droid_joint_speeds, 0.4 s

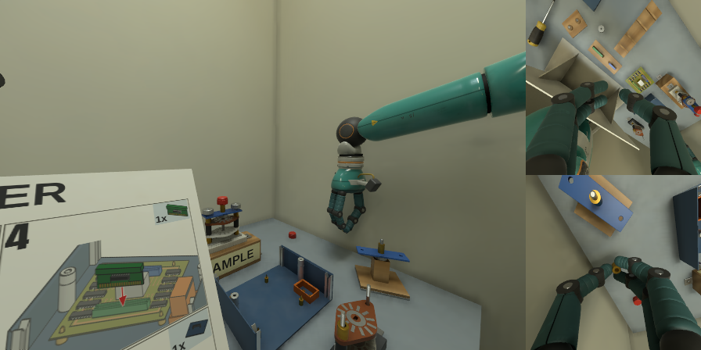R joints 86 67 -82 73 -81 78 114, 550 -362 101, 1 1 -100, -1 100 1, 1, tips 0 -9 145, 12 10 146, -12 7 147. L joints 110 72 -73 105 -67 99 28, 418 212 317, 0 0 -100, 86 -51 -1, 16, tips 0 17 146, 12 -16 147, -12 -16 146. Torso joints 480. Base. Camera 196 -27 278, 95 -29 -11, -29 -96 0

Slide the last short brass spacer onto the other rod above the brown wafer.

[0.11, 0.05, 0.04, 0.02, 0.04, 0.14, 0.00, 1.00, 0.000, 0.000, 0.000, 0.000, 0.000, 0.000, 0.000, 0.000, 0.000, 0.00, 0.00, 0.00, 0.00, 0.00, 0.00, 0.00, 0.88, 0.000, 0.000, 0.000, 0.000, 0.000, 0.000, 0.000, 0.000, 0.000, 0.000, 0.000, 0.000, 0.000]
